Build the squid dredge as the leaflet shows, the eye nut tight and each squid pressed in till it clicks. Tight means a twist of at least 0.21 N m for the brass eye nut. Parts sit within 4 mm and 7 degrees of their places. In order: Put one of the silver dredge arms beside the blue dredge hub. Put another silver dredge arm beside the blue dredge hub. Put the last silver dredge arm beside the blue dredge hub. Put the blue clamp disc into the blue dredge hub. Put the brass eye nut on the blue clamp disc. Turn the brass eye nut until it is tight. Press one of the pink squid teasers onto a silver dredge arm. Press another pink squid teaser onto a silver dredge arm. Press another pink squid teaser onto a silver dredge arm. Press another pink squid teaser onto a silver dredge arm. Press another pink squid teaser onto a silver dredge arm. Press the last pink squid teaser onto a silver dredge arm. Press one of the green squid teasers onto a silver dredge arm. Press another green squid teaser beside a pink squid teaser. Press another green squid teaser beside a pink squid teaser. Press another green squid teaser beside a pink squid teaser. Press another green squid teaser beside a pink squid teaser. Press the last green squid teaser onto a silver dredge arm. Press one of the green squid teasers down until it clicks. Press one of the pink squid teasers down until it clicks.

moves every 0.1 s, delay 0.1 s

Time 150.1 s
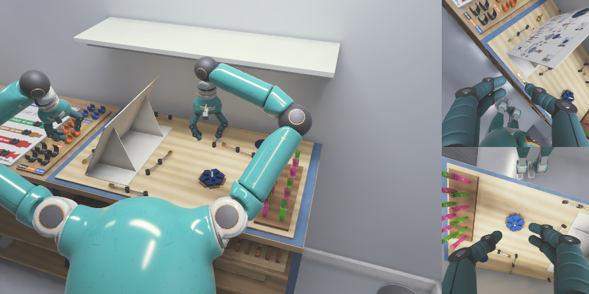C538 R490676494501600499400501501043t500469645i512530647m488530647e553641460 L381664482500591541587479545030t500524645i512477647m488477647e322653439

B509515521
B514523533
B517529540
B518532542
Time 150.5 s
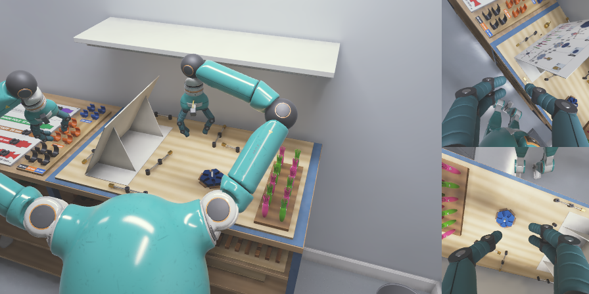C538 R476676501500600500400500493043t500469645i512530647m488530647e543641469 L368664481497591541583480552030t500524646i512477647m488477647e314653435

B518530541
B515526536
B511520527
B507512516
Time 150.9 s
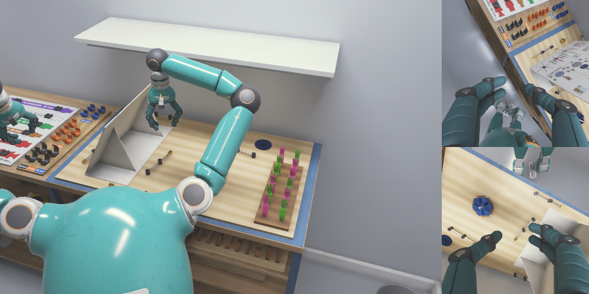C538 R450677511501600499402501482043t500469645i512530647m488530647e520641487 L345664478493591540577479561030t500524646i512477647m488477647e297653426

hold
hold
hold
hold
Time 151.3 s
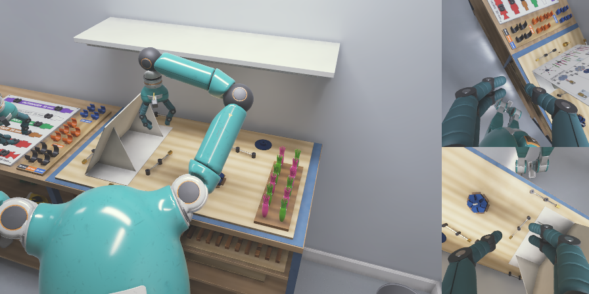C538 R447676512500600499402500480043t500469645i512530647m488530647e514641491 L342664477492591540576480562030t500524646i512477647m488477647e293653423

hold
hold
hold
R497505498500506500500
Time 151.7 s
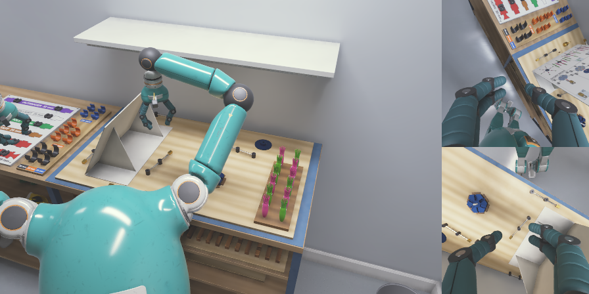C538 R447676512500600499402500480043t500469645i512530647m488530647e514641491 L342664477492591540576480562030t500524646i512477647m488477647e293653423

R493510496501513501500
R489516495501520501500
R485520493502526502500e497505506
R482525492502532503500e495507509
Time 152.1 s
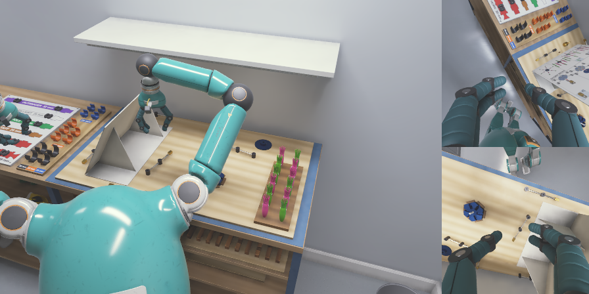C538 R443682510499600501400499503043t500469645i512530647m488530647e514641491 L342664477492591540576480562030t500524646i512477647m488477647e293653423

R480528491501537504500e493506509
R479529489501538504500e491503507
R478530489501539504500e488505510
R478530490501539505500e487504510
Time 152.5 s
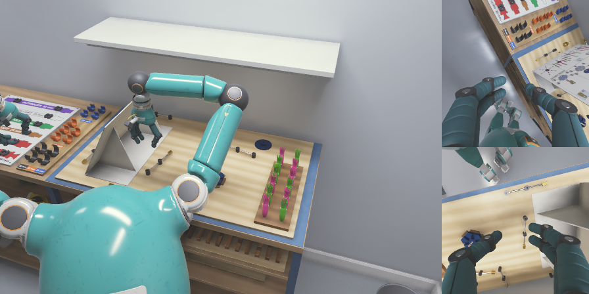C538 R434694506496600505416494554043t500469645i512530647m488530647e511643495 L342664477492591540576480562030t500524646i512477647m488477647e293653423

R478530490500539505500e485499507
R479530489500539506500
R478529489500539506500
R479531487500539506500
